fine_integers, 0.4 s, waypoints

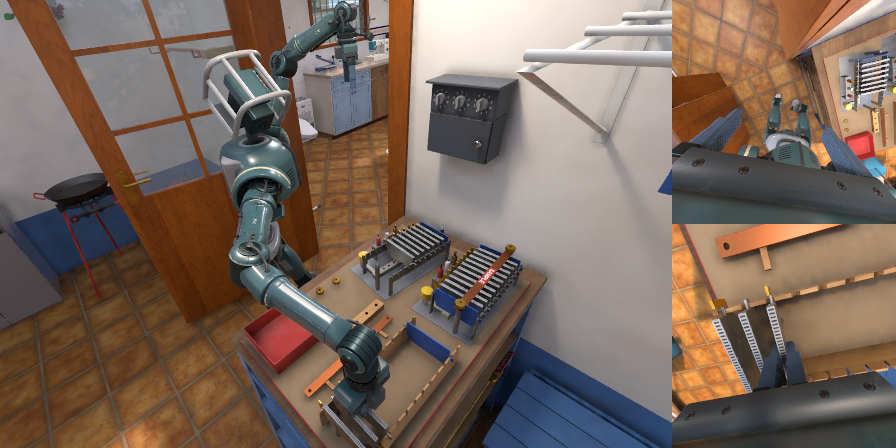R 236 -762 983, 0 0 -100, 82 58 0, 8. L 396 131 1448, 0 0 -100, 0 -100 0, 110. Base. Camera 193 -1086 1683, 7 82 -57, 99 -14 -9
23606,-76230,98335,-14465,-27883,-26,826,39557,13093,144793,31403,18,13,11000,0,0,0

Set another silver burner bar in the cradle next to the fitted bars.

23883,-75335,104919,-14473,-27884,-12,3,39561,13100,144792,31403,19,13,11000,-16,-1,-1
